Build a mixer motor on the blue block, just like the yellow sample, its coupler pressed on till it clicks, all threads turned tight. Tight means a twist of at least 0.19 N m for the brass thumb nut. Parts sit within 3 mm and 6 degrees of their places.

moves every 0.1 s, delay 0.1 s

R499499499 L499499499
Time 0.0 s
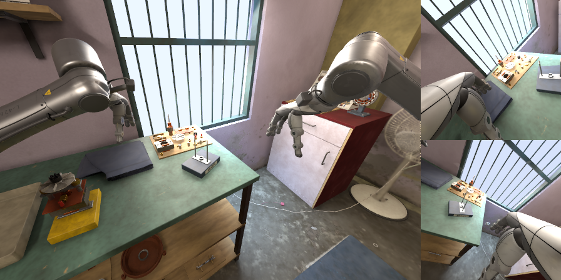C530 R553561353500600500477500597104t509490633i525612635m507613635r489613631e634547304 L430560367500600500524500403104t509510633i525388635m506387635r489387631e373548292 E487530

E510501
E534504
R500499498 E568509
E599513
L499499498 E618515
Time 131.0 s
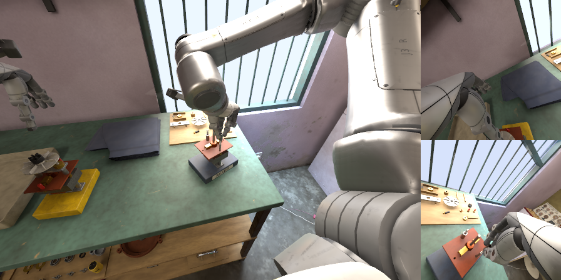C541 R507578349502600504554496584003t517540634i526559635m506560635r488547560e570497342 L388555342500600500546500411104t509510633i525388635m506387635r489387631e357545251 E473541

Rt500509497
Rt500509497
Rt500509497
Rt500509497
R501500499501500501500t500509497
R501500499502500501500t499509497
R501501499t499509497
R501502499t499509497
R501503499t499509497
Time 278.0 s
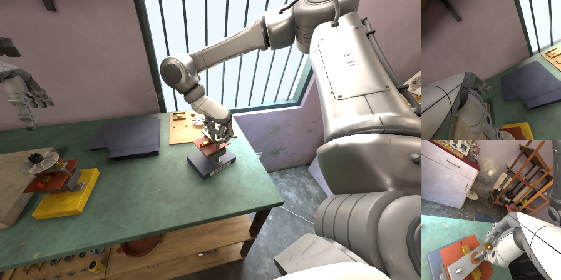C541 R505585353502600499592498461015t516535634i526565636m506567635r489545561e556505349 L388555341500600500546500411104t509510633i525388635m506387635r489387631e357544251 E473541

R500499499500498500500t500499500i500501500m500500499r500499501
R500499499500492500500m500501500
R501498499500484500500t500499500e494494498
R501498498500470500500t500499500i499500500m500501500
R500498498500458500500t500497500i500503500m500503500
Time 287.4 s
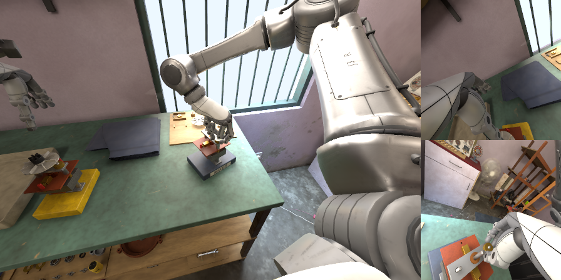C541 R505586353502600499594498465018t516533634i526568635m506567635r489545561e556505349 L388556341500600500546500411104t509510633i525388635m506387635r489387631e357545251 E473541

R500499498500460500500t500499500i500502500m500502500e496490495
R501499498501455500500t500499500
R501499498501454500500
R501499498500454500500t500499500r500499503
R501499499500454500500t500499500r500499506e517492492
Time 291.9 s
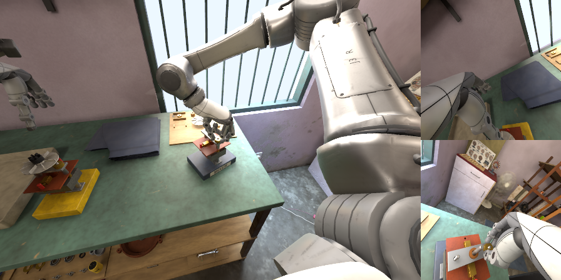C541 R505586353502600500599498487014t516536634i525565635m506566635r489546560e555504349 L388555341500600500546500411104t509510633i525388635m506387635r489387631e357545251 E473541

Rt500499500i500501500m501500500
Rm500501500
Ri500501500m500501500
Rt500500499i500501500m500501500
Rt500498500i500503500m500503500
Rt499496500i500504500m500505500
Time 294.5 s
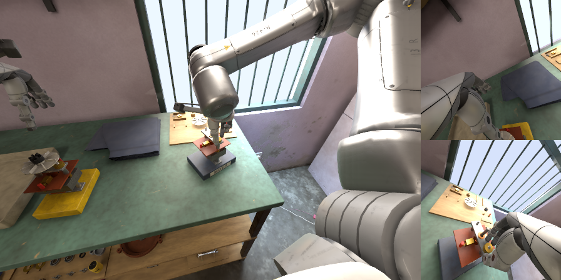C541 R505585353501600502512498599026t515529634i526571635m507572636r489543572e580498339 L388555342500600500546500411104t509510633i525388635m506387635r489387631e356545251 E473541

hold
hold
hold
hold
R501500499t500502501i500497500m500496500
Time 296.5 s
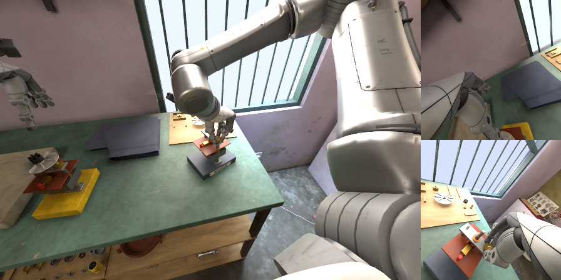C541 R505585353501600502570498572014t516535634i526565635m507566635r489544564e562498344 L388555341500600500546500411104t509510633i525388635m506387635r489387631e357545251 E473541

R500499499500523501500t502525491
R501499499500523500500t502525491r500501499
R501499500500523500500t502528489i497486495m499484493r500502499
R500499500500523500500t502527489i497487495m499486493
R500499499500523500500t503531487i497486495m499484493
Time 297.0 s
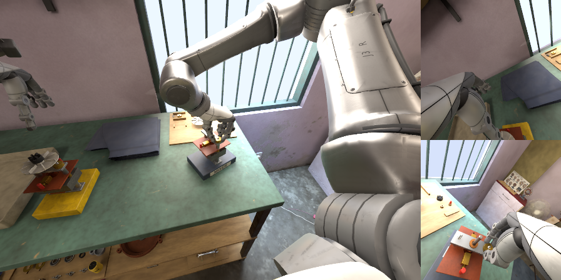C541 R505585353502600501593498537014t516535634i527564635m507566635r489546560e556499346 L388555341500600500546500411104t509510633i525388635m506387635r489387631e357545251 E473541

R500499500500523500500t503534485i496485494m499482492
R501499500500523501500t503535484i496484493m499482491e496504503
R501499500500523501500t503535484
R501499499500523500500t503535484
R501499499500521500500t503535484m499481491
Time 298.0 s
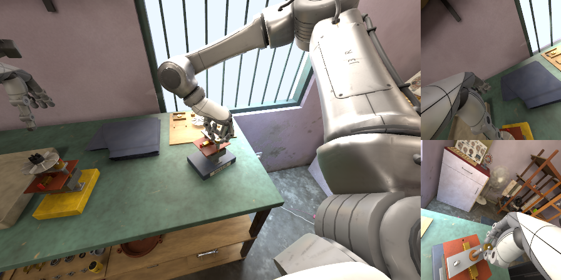C541 R505586353502600500597498476013t516535634i527564635m508566636r489547560e555504349 L388555341500600500546500411104t509510633i525388635m506387635r489387631e357545251 E473541

R500499499500501500500t501510497i499496499m499495498
Rt500499500i500501500m501500500
Rm501500500
Rt500499500i500501500m501500500
Rm500500499
Rt500498500i500502500m500502500
Rt499495499i499506499m499505499r500498503
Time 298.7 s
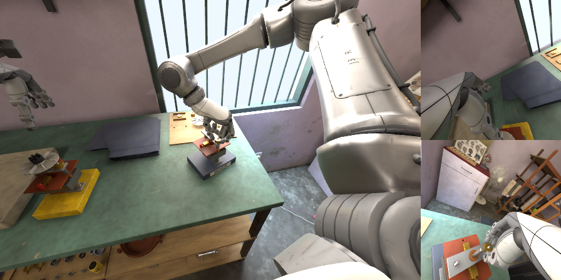C541 R505586353502600500597498475019t516533634i527567635m509569636r489547560e555504349 L388555341500600500546500411104t509510633i525388635m506387635r489387631e357545251 E473541

Rt499496500i499507500r500499505
Rt500498500i499504500m499502499r500499506
R501499499i499500500m499500500r500499506
Rt500501500i499499500m499499500r500499505
Rr500498504
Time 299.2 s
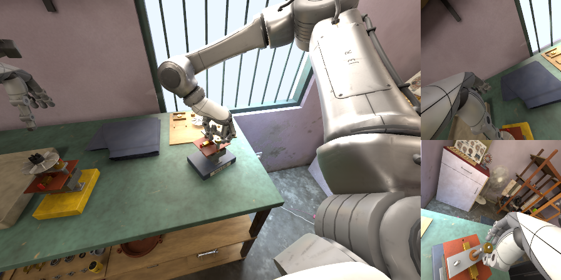C541 R505586353502600500597498475027t515529634i526572635m507573635r489545568e555504349 L388555341500600500546500411104t509510633i525388635m506387635r489387631e357545251 E473541

Rr500499503
hold
R501499499500499500500
R501498499500495500500
R500497499500489500500
R500498499500477500500
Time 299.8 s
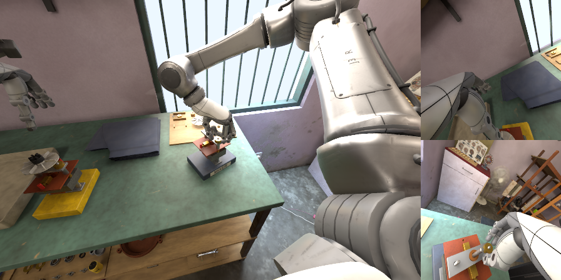C541 R505585353502600500598498480026t515530634i525572635m507572635r489544571e555503348 L388555341500600500546500411104t509510633i525388635m506387635r489387631e357545251 E473541

R500499498500467500500e497492496
R500499498501462500500
R501499498501461500500
R501499498500461500500
R501499499500464500500e513493494
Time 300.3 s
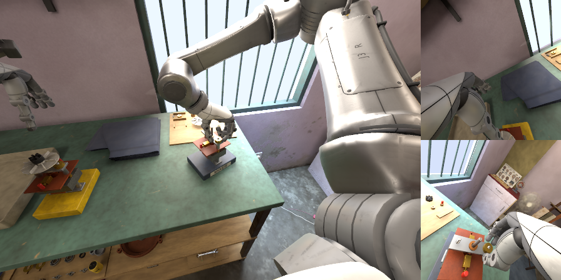C541 R505585353502600501594498535026t515530634i525572635m507572635r489544571e557500347 L388556341500600500546500411104t509510633i525388635m506387635r489387631e357545251 E473541

R501499499501477500500
hold
R500499499500499500500
hold
hold
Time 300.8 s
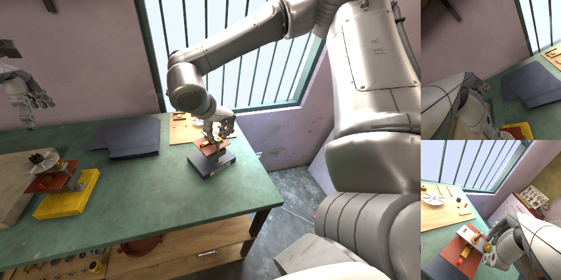C541 R505585353502600501575498566026t515530634i525572635m507572635r489544571e560498345 L388556342500600500546500411104t509510633i525388635m506387635r489387631e357545251 E473541

R501500499t500501500m500499500
R501501499500501500500t501504500i500496500m500496500
R501501499500502500500
Rt501504500i500496500m500496500
R500499499500503500500t501504500i500496500m500496500
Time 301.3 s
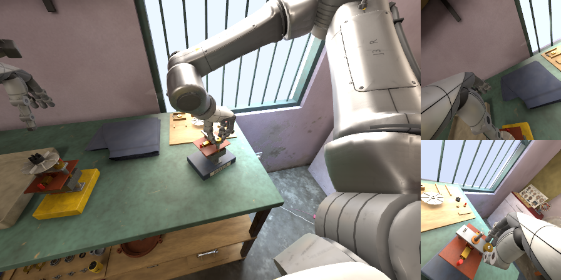C541 R505586353502600501577498564019t516533634i525568635m507568635r489544571e560498345 L388556341500600500546500411104t509510633i525388635m506387635r489387631e357545251 E473541

R500499499500505500500t500499500i500496500m500498500
R500499499500511500500t500505499i500498500m500497499
R500499499500516500500t502519494i499492497m500491496r500500498
R500500499500519500500t504532487i498486495m499485493r500500497
R501500499500520500500t504534484i497484493m499483491r500500497
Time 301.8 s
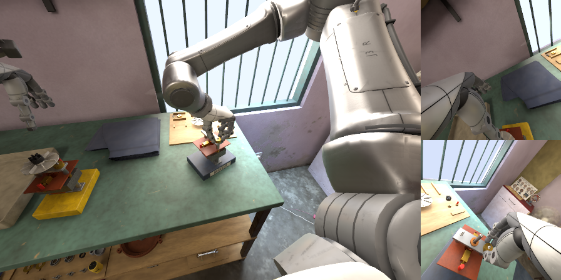C541 R505586353502600501587498549015t516535634i526566635m507567635r489544570e558499346 L388555341500600500546500411104t509510633i525388635m506387635r489387631e357545251 E473541

R501499500500520500500t504534484i497483493m499482491r500500497
R501499500500520500500t504533485r500500497
R502499499500520500500t504533485i497485494r500500497e494503502
R502499499500520500500t504533485m499481491r500500497
R501499499500520500500t504533485i496486495r500501497
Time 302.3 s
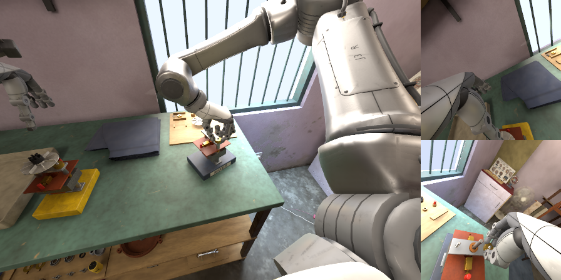C541 R505586353502600500599498514013t516536634i527564634m507567635r489544565e555501347 L388555341500600500546500411104t509510633i525388635m506387635r489387631e357545251 E473541

R501499499500519500500t504533485r500501497
R501499498500512500500t504533485r500501497
R501499498t504533485r500501498
Rt504534484
Rt504534484r500502499
R501499499500500500500t504534485
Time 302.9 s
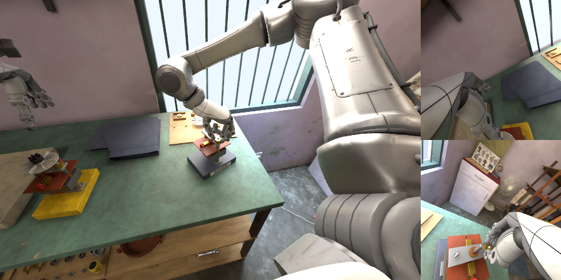C541 R505586353502600500600498494013t516536634i526564635m507567635r489547560e554503348 L388555341500600500546500411104t509510633i525388635m506387635r489387631e357545251 E473541

Rt504533485
Rt504534484
Rt504534484
R501499499500500500500t504534484
Rt504534484
Rt504534485
Rt504534485
Rt504532486i497487495m499482492
Rt501516495i499494498m499491497
Rt500500499i501500500m499500500
Rt500499500i500501500m499500500
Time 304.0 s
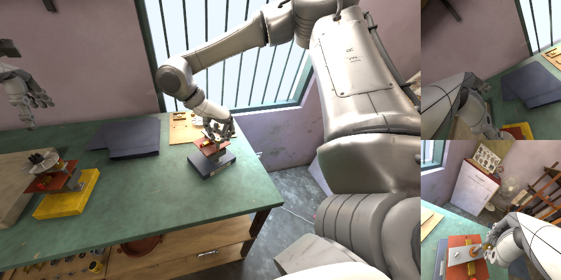C541 R505586354502600500600498495015t516535634i527564635m507568636r489547560e554503348 L388555341500600500546500411104t509510633i525388635m506387635r489387631e357545251 E473541

Rm500501500
Ri499501500
Rt500500499i500502500m501501500
Rt499496499i500505500m501505499r500499501
Rt499495500i499506500m500504499r500498505
Rr500497507
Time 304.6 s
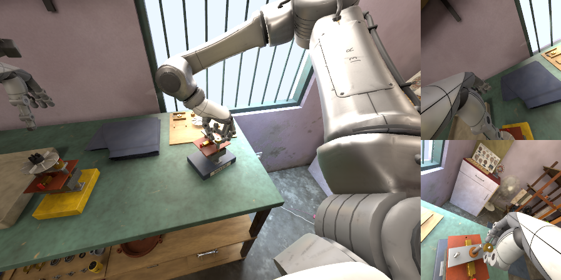C541 R505586354502600500600498494023t515531633i526569635m508572635r489546561e554503348 L388555341500600500546500411104t509510633i525388635m506387635r489387631e357545251 E473541

Rt500499500i500501500m499499500r500497507
Rt500501500r500499506
hold
hold
Rr500500501
R501495498500501500500
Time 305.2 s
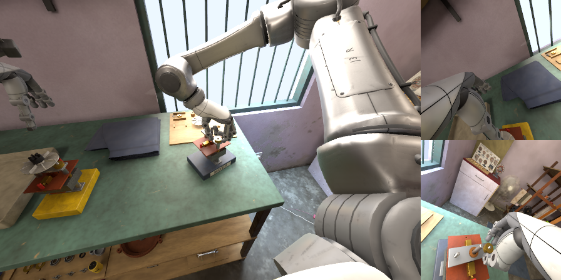C541 R505586354502600500600498494026t515530634i526571635m507572635r489544571e554503348 L388555341500600500546500411104t509510633i525388635m506387635r489387631e357545251 E473541

R501489498
R501480498e499484491
R501473499e499478487
R500469499500501500500e501482489
R501471499e503488492
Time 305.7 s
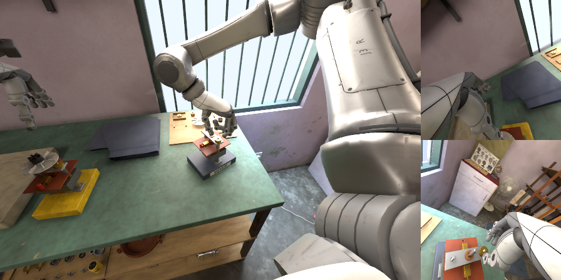C541 R505578353502600500600498493026t515530634i526571635m507572635r489544571e555497345 L388555341500600500546500411104t509510633i525388635m506387635r489387631e357545251 E473541

R501478499500500500500e501490493
R500486499e498491494
R500493499
hold
R501499499
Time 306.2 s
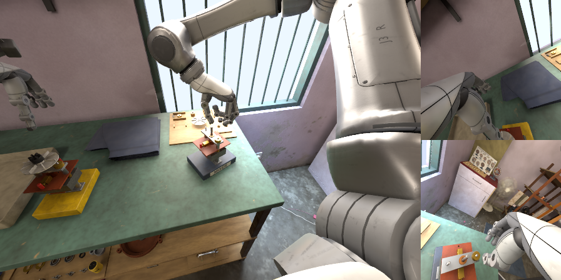C541 R505568353502600500600498493026t515530634i526571635m507572635r489544571e556491341 L388555341500600500546500411104t509510633i525388635m506387635r489387631e357545251 E473541

hold
B500500501
B502504510
B506512526
B509519543
B512525556
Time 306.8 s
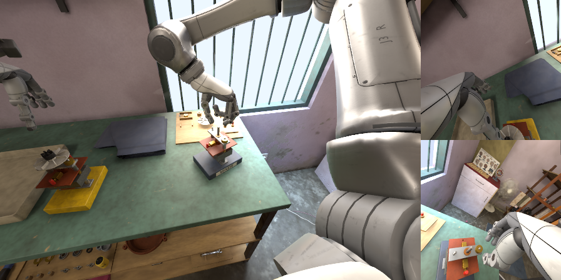C541 R505568353502600500600498493026t515530634i526571635m507572635r489544571e554491341 L387555341499600500546500411104t509510633i525388635m506387635r489387631e355545251 E473541

B513528563
B513529563
B511526557
B509520546
B506513530
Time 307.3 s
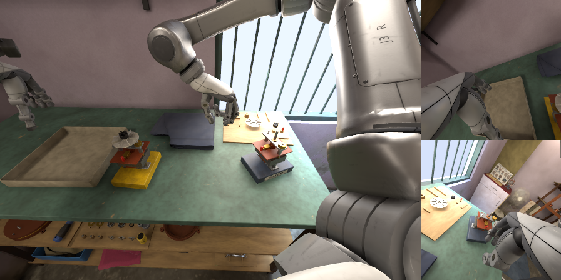C541 R506568353503600500600497493025t515530634i526571635m507572635r489544571e558491341 L388555341501600500546500411104t509510633i525388635m506387635r489387631e358545251 E473541

hold
hold
hold
hold
hold
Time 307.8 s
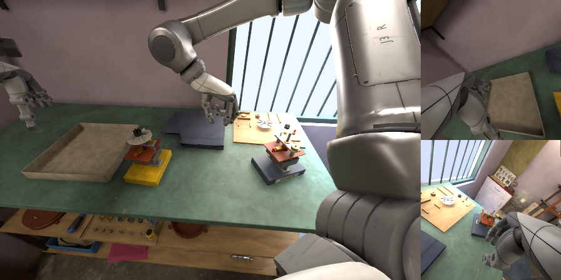C541 R505568353502600500600498493025t515530634i526571635m507572635r489544571e555491341 L388555341500600500546500411104t509510633i525388635m506387635r489387631e356545251 E473541

hold
hold
hold
hold
E487499
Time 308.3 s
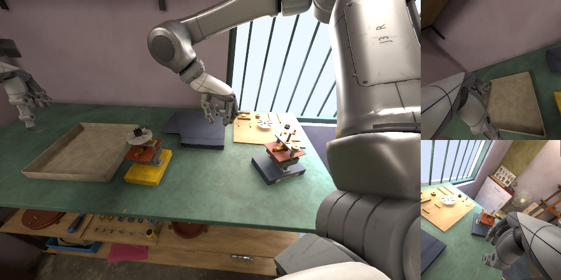C541 R505568353502600500600498493025t515530634i526571635m507572635r489544571e556491341 L388555341500600500546500411104t509510633i525388635m506387635r489387631e357545251 E473541

E462497
E431494
E411493
E410493
E432495
